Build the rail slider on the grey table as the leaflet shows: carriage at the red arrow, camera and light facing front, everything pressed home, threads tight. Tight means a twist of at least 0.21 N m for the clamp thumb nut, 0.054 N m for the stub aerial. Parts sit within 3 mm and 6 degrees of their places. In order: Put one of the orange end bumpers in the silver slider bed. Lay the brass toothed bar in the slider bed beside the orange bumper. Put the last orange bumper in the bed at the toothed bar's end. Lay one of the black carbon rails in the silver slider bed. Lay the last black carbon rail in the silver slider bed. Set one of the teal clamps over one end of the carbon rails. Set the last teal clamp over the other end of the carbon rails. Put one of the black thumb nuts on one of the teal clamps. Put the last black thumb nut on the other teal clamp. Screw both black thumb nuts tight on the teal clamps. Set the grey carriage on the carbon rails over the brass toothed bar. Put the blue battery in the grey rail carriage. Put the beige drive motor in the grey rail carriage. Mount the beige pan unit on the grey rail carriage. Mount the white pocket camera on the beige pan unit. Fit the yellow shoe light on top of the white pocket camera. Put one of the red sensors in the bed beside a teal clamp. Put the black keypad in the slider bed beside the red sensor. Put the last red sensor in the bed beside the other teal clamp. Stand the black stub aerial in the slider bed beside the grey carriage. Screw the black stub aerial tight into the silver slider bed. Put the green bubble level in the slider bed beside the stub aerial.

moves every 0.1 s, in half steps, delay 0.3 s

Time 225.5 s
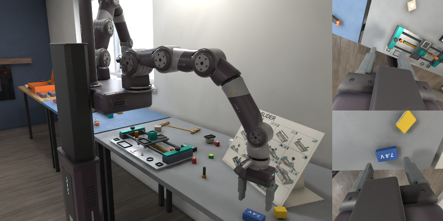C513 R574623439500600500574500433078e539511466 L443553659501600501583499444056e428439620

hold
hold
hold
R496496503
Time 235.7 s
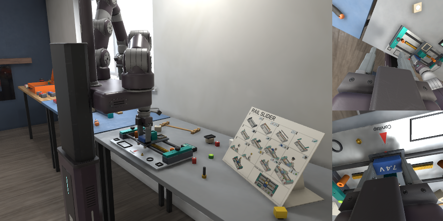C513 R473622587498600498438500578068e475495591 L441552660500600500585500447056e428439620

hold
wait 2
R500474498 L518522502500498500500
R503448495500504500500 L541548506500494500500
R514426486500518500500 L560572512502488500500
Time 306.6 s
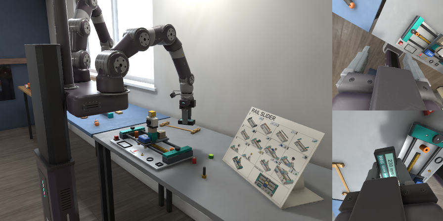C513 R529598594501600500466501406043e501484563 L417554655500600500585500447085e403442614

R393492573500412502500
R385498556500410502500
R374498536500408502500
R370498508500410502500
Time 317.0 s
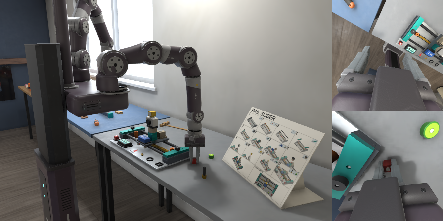C513 R536637548500600500600500495019e524510543 L417554655500600500585500447085e403442613

R477408467500520500500
R460428443500526500500
R443456421500532502500
R425480424500536502500
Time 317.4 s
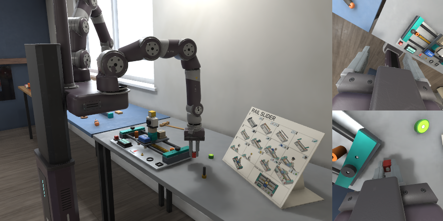C513 R535623546500600500599500489019e522494540 L417554655500600500585500447085e403442613

R409494440500540502500e505494475 Le500502500
R396500476498550500500e496508515
R390506511498558500500e485522553
R401528530500558500500
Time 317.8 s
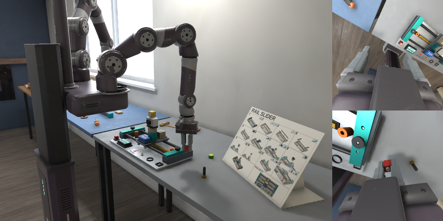C513 R524615534500600501595500469019e522487532 L417553655500600500585500447085e403442613

R418552532502552502500
R448562519502536502500
R475556508502520502500
R492534501502510500500
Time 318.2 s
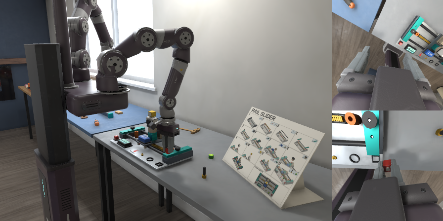C513 R501619534501600499572499431019e518497545 L417554655500600500585500447085e403442613

hold
hold
hold
hold
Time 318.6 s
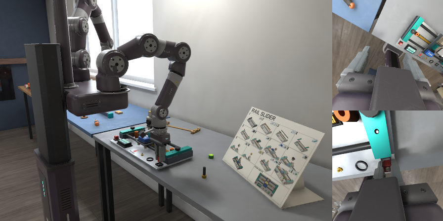C513 R496629536500600499562499421019e518506549 L417554655500600500585500447085e403442613

hold
R496502499
R494504499
R492504499
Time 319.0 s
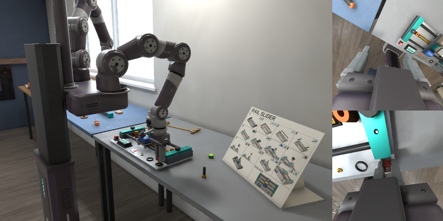C513 R496629536500600500562499421019e518506549 L417554655500600500585500447085e403442613

R492504501502500500500
R496504501
R498504498
R500504498
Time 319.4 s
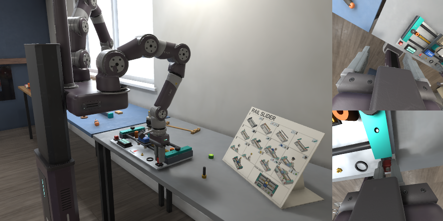C513 R494630536500600500562500421019e517508550 L417554655500600500585500447085e403442613

R500506498
R500506498
R498504498
R498504500
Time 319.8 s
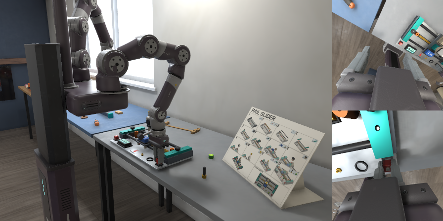C513 R494631536500600500562500421019e517509549 L417554655500600500585500447085e403442613

R500506500
R500504498
R500504498
hold
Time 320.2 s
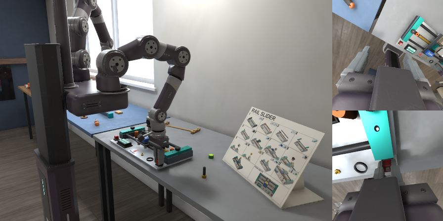C513 R494632536500600500562500421019e517510550 L417554655500600500585500447085e403442613

hold
R500502498500500500518
R500500498
R500498498
hold
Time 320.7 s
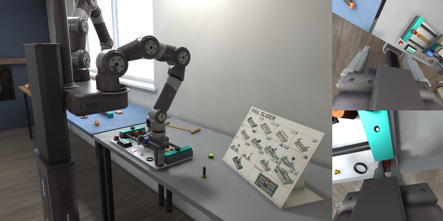C513 R494633536500600500562500421019e518511549 L417554655500600500585500447085e403442613

hold
hold
hold
hold
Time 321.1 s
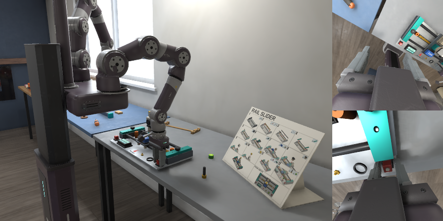C513 R494633536500600500562500421037e518511549 L417554655500600500585500447085e403442613

R498468500
R504438497500496500489
R528424482500478500500
R558426468500456500500
R585446454500434500500
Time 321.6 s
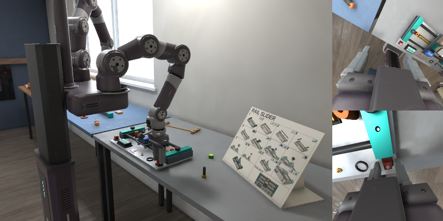C513 R494628537500600500562500421036e517508550 L417554655500600500585500447085e403442613

R604470445498422500500
R611486442498420500500
R611492442498426500500
R609496443498450498500
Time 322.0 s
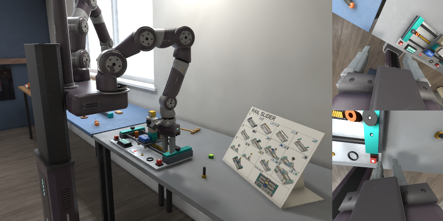C513 R508615530500600501586500449026e521490535 L417554655500600500585500447085e403442613

R606498445498476498500
R587504456
R566508469500498500500
R536506481
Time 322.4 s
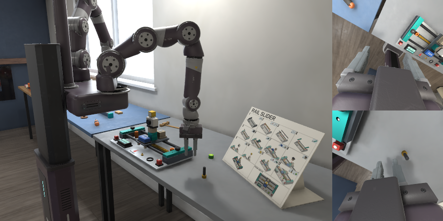C513 R534615516500600500600500492026e526487515 L417553655500600500585500447085e403442613

R509502491
hold
R498498500
R498504500
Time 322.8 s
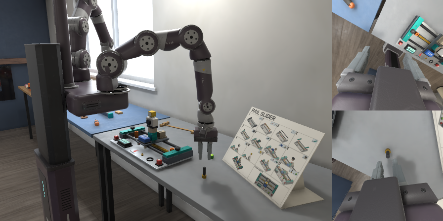C513 R544616512499600500600501493026e527490511 L417553655500600500585500447085e403442613

R498534502
R499564506
R499572504500498498500
R498562500
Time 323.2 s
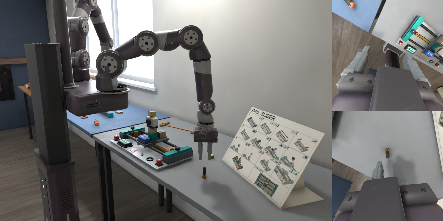C513 R544619512499600500600501493026e528493512 L417553655500600500585500447085e403442613

R496534499
R496510499
hold
R500498500500500500474
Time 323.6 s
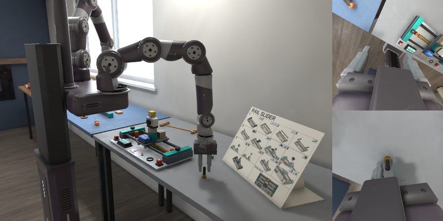C513 R543632513500600500600500494026e530504512 L417553655500600500585500447085e403442613

R500498500
hold
hold
hold
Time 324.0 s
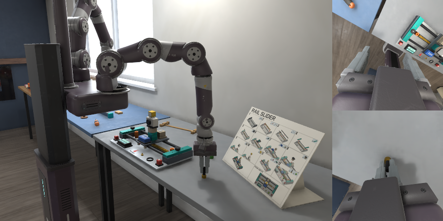C513 R543632513500600500600500494011e530506512 L417553655500600500585500447085e403442613

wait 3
R498498500
hold
hold
R494468501500498500500
R484438504500494500500
R455426512500486500500
R422430519500476500500e484426518 Le500502500
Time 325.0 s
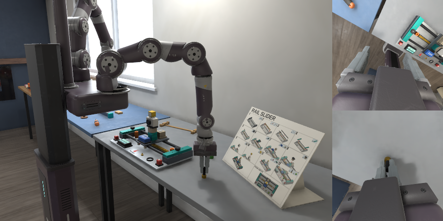C513 R543630513500600500600500494011e530503512 L417553655500600500585500447085e403442613

R396452524500468502500e483448526
R383476528498458502500e487474538 Le500502502
R382492534500438502500
R384498540500420502500
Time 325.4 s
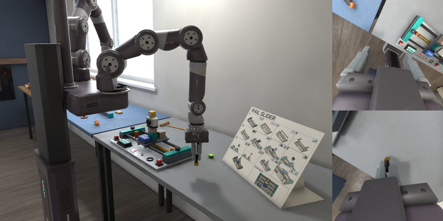C513 R533617516501600500600499507011e527491514 L417553655500600500585500447085e403442613

R388500552500410502500
R391500561500410500500
R399498574502414500500
R407498584502418502500
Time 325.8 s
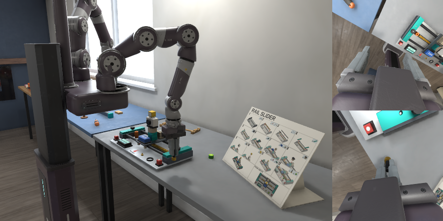C513 R508615524500600499585500553011e524489525 L417553655500600500585500447085e403442613

R416500592502424502500
R423502599502430502500
R427508601501438504500
R434516596503446504500
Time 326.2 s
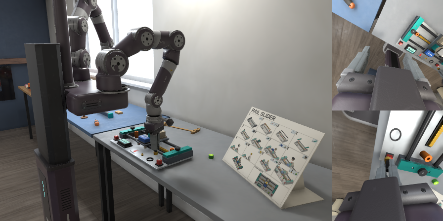C513 R486615543501600499531501595011e505493562 L417554655500600500585500447085e403442613

R449530572502460502500
R468538547502474502500
R485526522502488502500
R497508506502496502500
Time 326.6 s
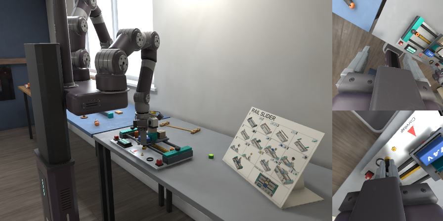C513 R474618561501600499494501600011e484493578 L417554655500600500585500447085e403442613

hold
hold
hold
hold
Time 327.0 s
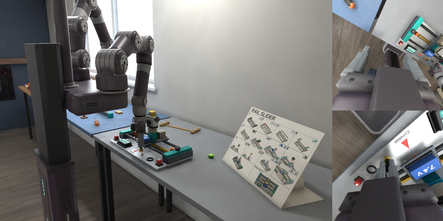C513 R471623565500600500486500599011e477497582 L417554655500600500585500447085e403442613

R501500496
R505504493
R507506493
R505506493500492500500
R503504495500478500500
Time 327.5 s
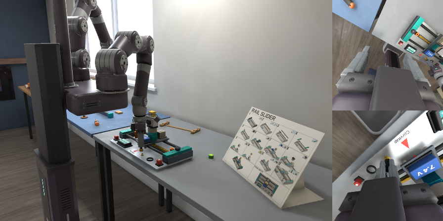C513 R471623565500600500486500599011e478498582 L417554655500600500585500447085e403442613

R500504498500468498500
R500504498500464498500
R500506498500462500500
R500506498500462500500
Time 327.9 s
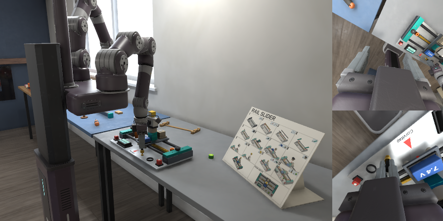C513 R472624564500600500478500598011e480499581 L417554655500600500585500447085e403442613

R500506498502470500500
R500504498
R500502498
R500500498500500500500
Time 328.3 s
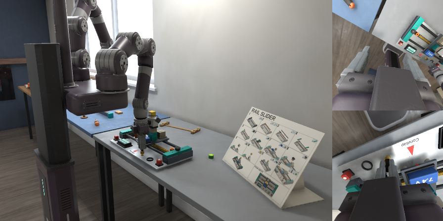C513 R472626564500600499452501588011e479501582 L417554655500600500585500447085e403442613

hold
hold
R500500498500546500500
R500500498500590502500e505504505 Le500502500
R500500498500608502500
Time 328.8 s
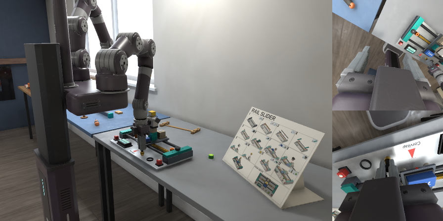C513 R472626564500600500447500585011e479501582 L417554655500600500585500447085e403442613

R500500498500610502500
R500500498500610502500
R500500498500610502500
R500500498502610502500
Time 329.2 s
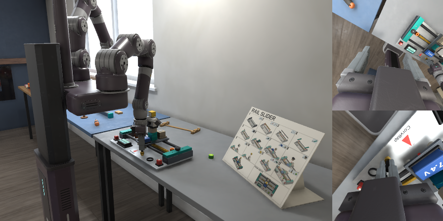C513 R472626564500600500507500600011e479502583 L417554655500600500585500447085e403442613

R500500498502604502500
R500500498502578502500
R500500498502552500500
R500500498502540500500
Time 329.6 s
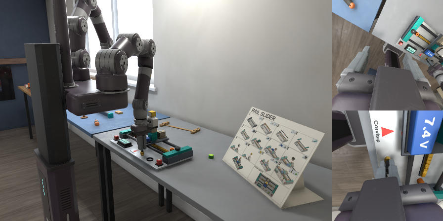C513 R472627564500600499583500556011e479502582 L417554655500600500585500447085e403442613

R500500498502536500500
R500500498502536500500
R500500498502540500500
R500500498502566500500
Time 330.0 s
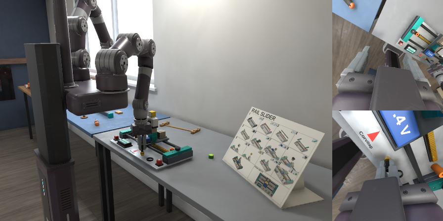C513 R472627564500600499597500525011e479502582 L417554655500600500585500447085e403442613

R500500498502594500500
R500500498502606500500
R500500498502608500500
R500500498502610500500
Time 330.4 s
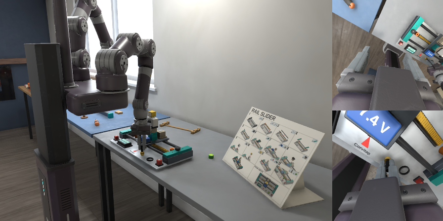C513 R472627564500600499599500486011e479501582 L417554655500600500585500447085e403442613

R500500498502610500500
R500500498502610500500e503504506 Le500502500
R500500498502610500500
R500500498502610500500
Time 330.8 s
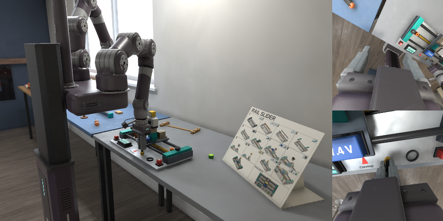C513 R472627564500600499549500413011e479501582 L417554655500600500585500447085e403442613

R500500498502608500500
R500500498500608500500
R500500498500610500500
R500500498502610498500
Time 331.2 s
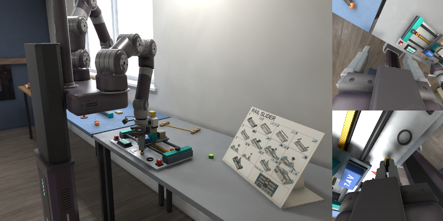C513 R472627564499600500470500405011e480502582 L417554655500600500585500447085e403442613

R500500498500602498510
R500500498500564500508
hold
hold
